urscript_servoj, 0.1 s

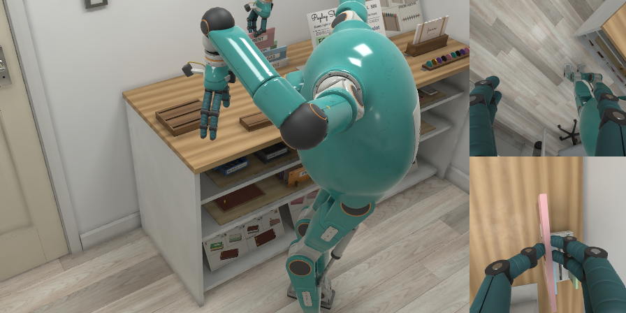R joints 58 110 -56 100 103 -64 52, 424 -541 208, 24 -4 -97, 72 -66 20, 3, tips 0 -11 144, 12 9 145, -12 10 145. L joints -29 109 74 113 -59 111 -50, 284 388 393, 0 1 -100, 1 -100 -1, 126, tips 0 75 145, 12 -74 147, -12 -74 147. Torso joints 470. Base. Camera -39 1378 1059, 21 -77 -60, -96 -28 2
servoj([1.0100, 1.9143, -0.9788, 1.7466, 1.7890, -1.1211, 0.9017]) # right
rq_move(249) # right
set_thumb([0.000, -0.011, 0.144]) # right
set_index([0.012, 0.009, 0.145]) # right
set_middle([-0.012, 0.010, 0.145]) # right
servoj([-0.4976, 1.9035, 1.2930, 1.9790, -1.0246, 1.9387, -0.8734]) # left
rq_move(0) # left
set_thumb([0.000, 0.075, 0.145]) # left
set_index([0.012, -0.074, 0.147]) # left
set_middle([-0.012, -0.074, 0.147]) # left
set_torso([0.470])
set_base([0.000, 0.000, 0.0000])

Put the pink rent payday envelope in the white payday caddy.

servoj([0.9759, 1.9203, -1.0017, 1.5815, 1.8723, -1.1188, 0.7123]) # right
rq_move(255) # right
set_thumb([0.000, 0.006, 0.135]) # right
set_index([0.012, -0.002, 0.140]) # right
set_middle([-0.012, -0.001, 0.140]) # right
servoj([-0.4978, 1.9044, 1.2927, 1.9786, -1.0248, 1.9387, -0.8735]) # left
